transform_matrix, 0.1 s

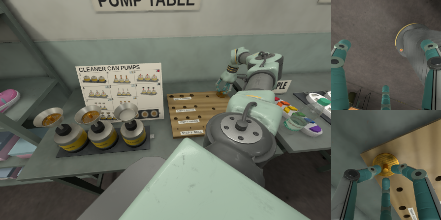R 189 -818 39, 0 0 -100, 13 99 0, 25, tips 0 -19 146, 18 10 146, -18 10 147. L 301 382 189, 0 0 -100, 33 -95 0, 142, tips 0 82 147, 71 -41 147, -71 -41 147. Base. Head -50 48. Camera 73 -62 567, 43 -51 -74, -77 -64 0
right matrix: -0.992 0.128 0.002 0.189 0.128 0.992 0.004 -0.818 -0.002 0.004 -1.000 0.039; gripper: 0.025; thumb: 0.000 -0.019 0.146; index: 0.018 0.010 0.146; middle: -0.018 0.010 0.147
left matrix: 0.945 0.326 -0.003 0.301 0.326 -0.945 0.001 0.382 -0.002 -0.002 -1.000 0.189; gripper: 0.142; thumb: 0.000 0.082 0.147; index: 0.071 -0.041 0.147; middle: -0.071 -0.041 0.147
base: 0.000 0.000 0.000
head: -0.877 0.836

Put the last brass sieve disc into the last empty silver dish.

right matrix: -0.992 0.129 0.002 0.188 0.129 0.992 0.003 -0.819 -0.001 0.003 -1.000 0.027; gripper: 0.017; thumb: 0.000 -0.015 0.146; index: 0.014 0.008 0.146; middle: -0.014 0.008 0.147
left matrix: 0.945 0.326 -0.004 0.301 0.326 -0.945 0.000 0.382 -0.004 -0.001 -1.000 0.189
